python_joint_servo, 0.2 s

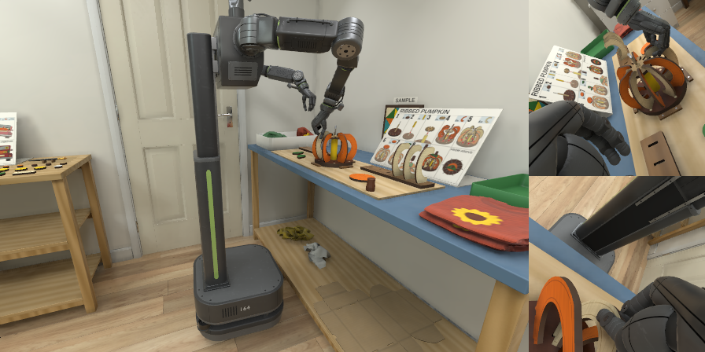R joints 86 33 -119 102 103 -51 -113, 424 -81 943, 38 16 -91, -91 25 -33, 0, tips 33 52 95, 18 40 103, 4 30 97, -8 36 47, -18 35 43. L joints 88 64 -103 103 111 -46 -42, 489 217 1062, 0 0 -100, -34 94 0, 18, tips 13 -24 104, 20 -55 106, 6 -54 105, -8 -34 55, -18 -33 50. Torso joints 860. Base. Camera -157 -1122 1088, 26 92 -28, 96 -28 -1
right.servo_j([1.503, 0.569, -2.072, 1.772, 1.803, -0.894, -1.966])
right.gripper.move(0.000)
right.move_thumb(0.033, 0.052, 0.095)
right.move_index(0.018, 0.040, 0.103)
right.move_middle(0.004, 0.030, 0.097)
right.move_ring(-0.008, 0.036, 0.047)
right.move_little(-0.018, 0.035, 0.043)
left.servo_j([1.542, 1.113, -1.789, 1.806, 1.933, -0.806, -0.742])
left.gripper.move(0.018)
left.move_thumb(0.013, -0.024, 0.104)
left.move_index(0.020, -0.055, 0.106)
left.move_middle(0.006, -0.054, 0.105)
left.move_ring(-0.008, -0.034, 0.055)
left.move_little(-0.018, -0.033, 0.050)
torso.move(0.860)
base.move(0.000, 0.000, 0.000)

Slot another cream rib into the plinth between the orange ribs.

right.servo_j([1.497, 0.566, -2.070, 1.760, 1.804, -0.894, -1.974])
right.move_thumb(0.018, 0.067, 0.085)
right.move_index(0.016, 0.027, 0.096)
right.move_ring(-0.009, 0.035, 0.047)
left.move_middle(0.006, -0.055, 0.105)
left.move_ring(-0.008, -0.035, 0.055)
